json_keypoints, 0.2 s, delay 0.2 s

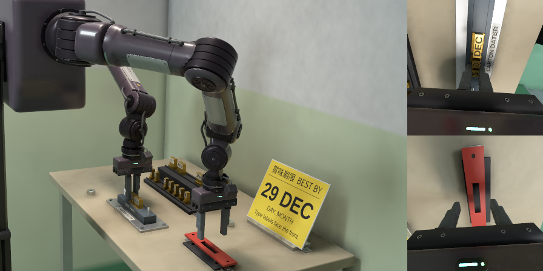R 407 -276 914, 0 0 -100, -100 1 0, 58. L 342 87 904, 0 0 -100, -100 1 0, 12. Base. Camera -332 -1431 1513, 50 83 -24, 86 -51 5
{"right": {"points": [407.1, -276.9, 1033.7, 446.2, -276.6, 913.7, 367.9, -276.1, 913.8]}, "left": {"points": [341.8, 87.5, 1023.6, 325.6, 87.3, 903.6, 357.7, 87.1, 903.5]}, "base": [0.0, 0.0, 0.000]}

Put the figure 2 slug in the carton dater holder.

{"right": {"points": [405.0, -275.2, 1016.8, 444.0, -274.8, 896.7, 365.8, -274.3, 896.8]}, "left": {"points": [341.1, 87.0, 1022.8, 330.7, 86.8, 902.8, 350.7, 86.6, 902.8]}, "base": [-0.2, 0.1, 0.000]}
